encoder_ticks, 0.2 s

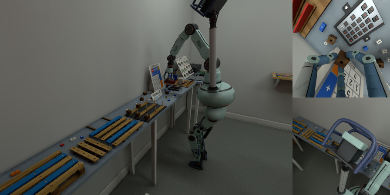R joints 7 24 119 -7 20 -110, 453 -71 913, 18 -8 -98, -33 94 -14, 27, tips 0 -19 144, 20 10 146, -20 10 146. Torso joints 291. Base. Camera -328 1642 1433, 49 -79 -37, -85 -53 -2
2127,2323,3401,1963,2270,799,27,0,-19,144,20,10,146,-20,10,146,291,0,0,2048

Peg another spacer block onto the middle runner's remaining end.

2050,2307,3427,1914,2275,946,12,0,-15,143,3,5,138,-3,6,139,291,0,0,2048
